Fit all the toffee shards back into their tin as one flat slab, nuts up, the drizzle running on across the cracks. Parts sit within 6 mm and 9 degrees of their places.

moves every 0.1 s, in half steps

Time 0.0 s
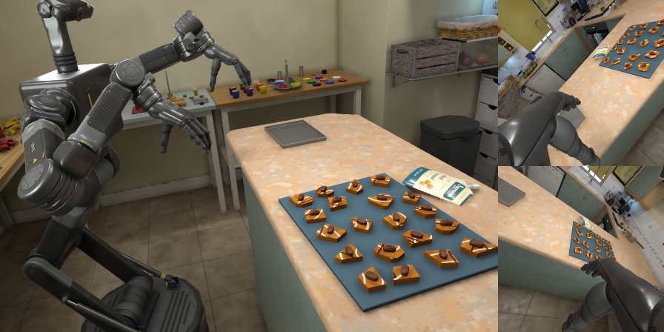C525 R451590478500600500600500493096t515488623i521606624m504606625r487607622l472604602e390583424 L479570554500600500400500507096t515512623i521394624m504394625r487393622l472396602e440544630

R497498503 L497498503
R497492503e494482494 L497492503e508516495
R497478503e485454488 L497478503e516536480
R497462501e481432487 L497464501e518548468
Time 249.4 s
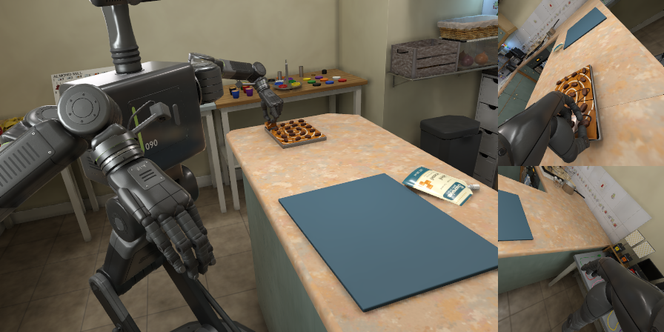C525 R466583362500600500579500439096t515488623i521606624m504606625r487607622l472604602e381570351 L514629629500600499444501583003t518467607i519442609m506455563r490457556l478458551e452560599

hold
hold
Lt500495497i501507496
Lt500497498i501505497
L501496496m500500501r500500501l501500501
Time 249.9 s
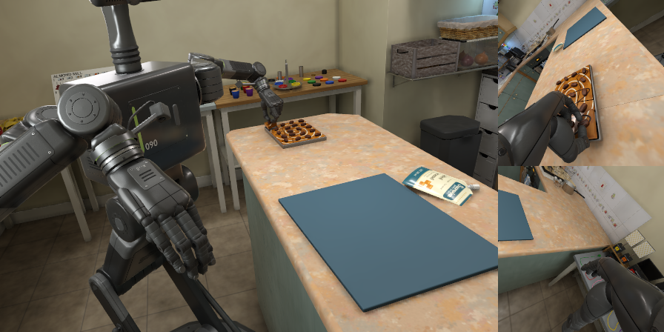C525 R466583362500600500579500439096t515488623i521606624m504606625r487607622l472604602e381570351 L514629629500600500444500583003t518467607i518442609m506455563r490457556l478458551e452560599

hold
L501496496r500501502l501501502
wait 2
L505498498495500509500
L507502498490502516500
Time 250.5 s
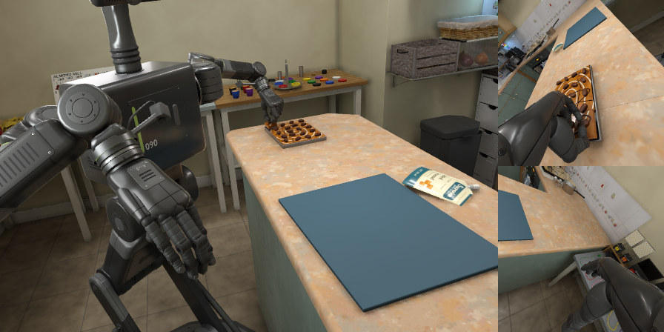C525 R466583362500600500579500439096t515488623i521606624m504606625r487607622l472604602e381570351 L514629629499600499444500583003t518467607i518443609m506455564r490458558l479459553e453559600

L509510499491502514500
L505520498
L501520496
L499514497
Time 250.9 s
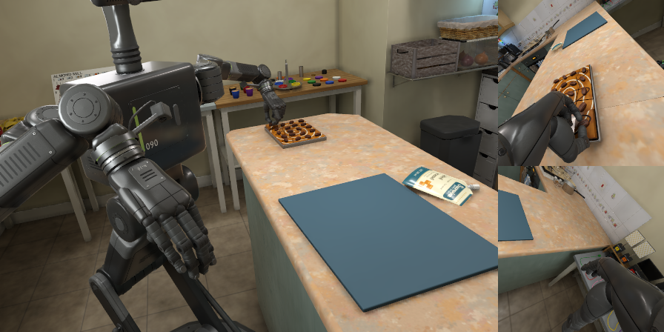C525 R466583363500600500579500439096t515488623i521606624m504606625r487607622l472604602e381570351 L515632629492600494444500583003t518467607i518443609m506455564r490458558l479459553e459562600

L499508497
L501504498
L501502496
hold
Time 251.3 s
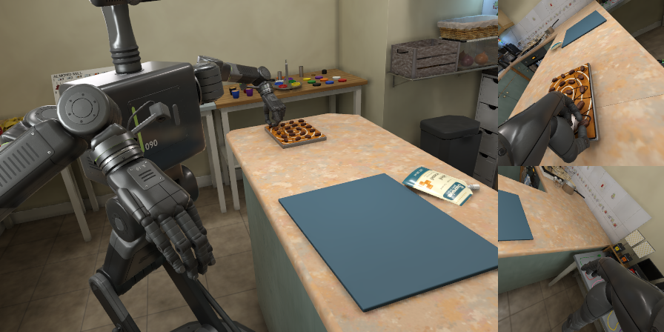C525 R466583362500600500579500439096t515488623i521606624m504606625r487607622l472604602e381570351 L514634629493600495444500583003t518467607i518443609m506455564r490458558l479459553e459563600

hold
hold
hold
Le492526497
Le486548493
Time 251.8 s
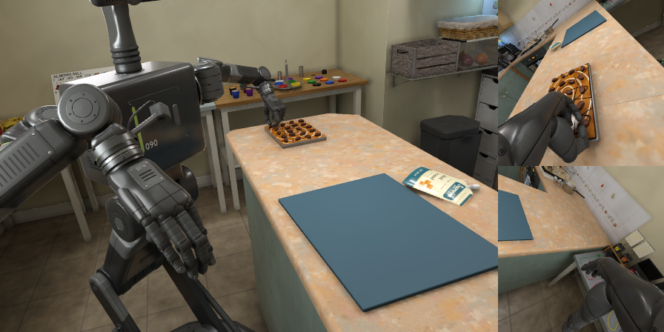C525 R466583362500600500579500439096t515488623i521606624m504606625r487607622l472604602e381570351 L514634629493600495444500583003t518467607i518442608m506455564r490458558l479459553e459564600

Le488560491
Le495552492
Le500554489
Lt500498499i501504498m500500501e504552489
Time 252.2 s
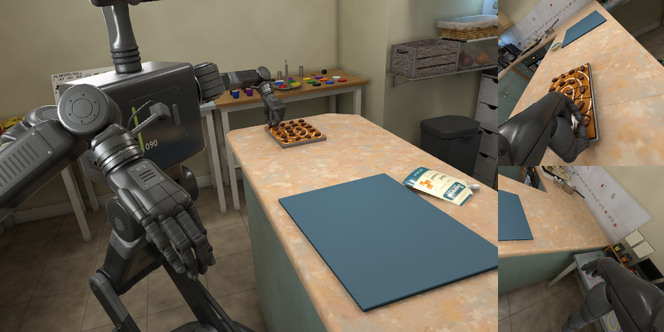C525 R466583362500600500579500439096t515488623i521606624m504606625r487607622l472604602e381570351 L514634629493600495444500583003t518467607i518442608m506455564r490458558l479459553e457575598

Lt500499499i500501499
L501500498t500501500i500499500m500500499
L501498498t500502500i500498500m500500499
Lt500503500i500498500
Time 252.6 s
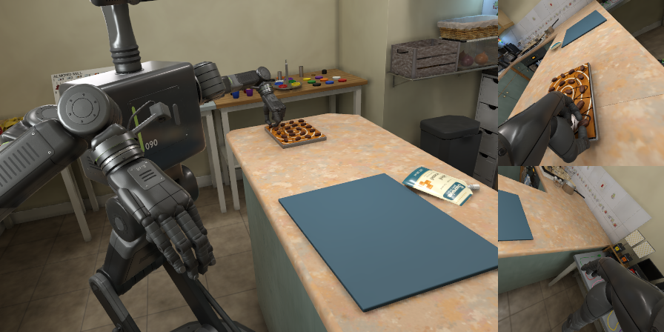C525 R466583362500600500579500439096t515488623i521606624m504606625r487607622l472604602e381570351 L514634629493600495444500583005t518468607i518441608m506455564r490458558l479459553e458579597

L501494496t500503500i499497500m500500501
L499488496t500507501i499491499m500501505r500502503l500502502
L499466497t500508501i499490500m500501507r500503504l501502503
L499446497t499505500m500501507l500501505
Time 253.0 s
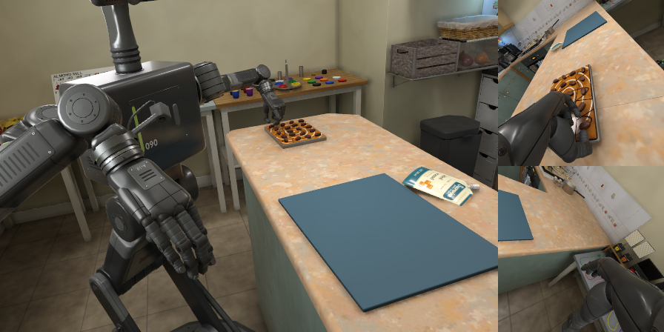C525 R466583363500600500579500439096t515488623i521606624m504606625r487607622l472604602e381570351 L514630629493600495444500583017t517476607i517432608m506456569r490461561l479461555e457578597

L501448498502496501500i499497500m500500505r500500502
L501466496502488501500m500500503r500500502
L501466496505468498500m500500502r500500502l501500502
L499454497506454496500r500500502
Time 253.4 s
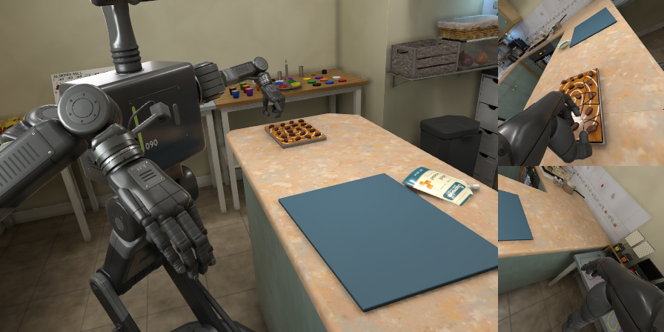C525 R466583362500600500579500439096t515488623i521606624m504606625r487607622l472604602e381570351 L515623629494600496434499575018t517477607i517430608m506457574r490461564l479461559e453576598

L497454497506456496500e443510488
L502464494503470497500r500499501e483556481
L504476495503478497500r500499501e530610470
L503480499503478499500r500499501e536600471
